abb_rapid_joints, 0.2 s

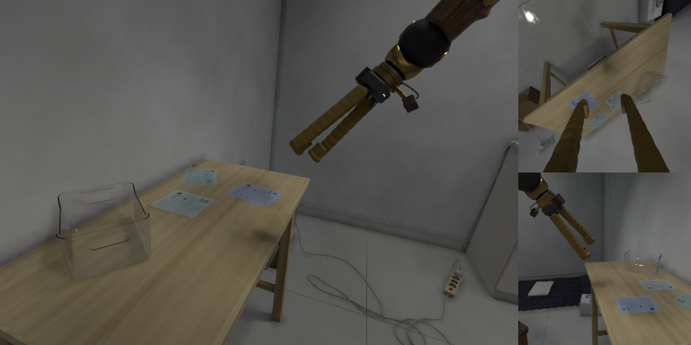R joints -4 20 118 65 33 -69, 824 216 213, 36 53 -77, -40 83 38, 85. Camera 299 599 395, 84 -40 -37, -41 -91 6
MoveAbsJ [-4.0,20.3,117.6,65.5,33.3,-69.2], vmax, fine, tool0;
g_MoveTo 84.9;

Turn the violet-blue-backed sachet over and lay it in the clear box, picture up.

MoveAbsJ [-3.5,22.7,117.0,74.1,33.2,-58.0], vmax, fine, tool0;
g_MoveTo 78.9;
